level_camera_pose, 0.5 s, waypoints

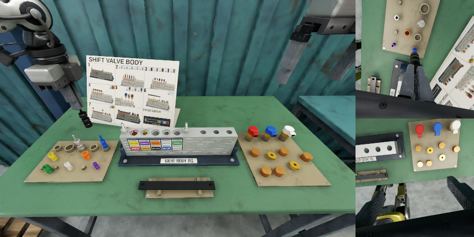R 263 109 263, 0 100 0, 99 0 14, 110. L -289 222 329, -1 100 0, -1 0 100, 5. Base. Head -8 40. Camera 441, 0 64 77, 100 0 0
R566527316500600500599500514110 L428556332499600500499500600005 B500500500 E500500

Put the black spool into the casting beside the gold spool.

L462549331500600500499500600000
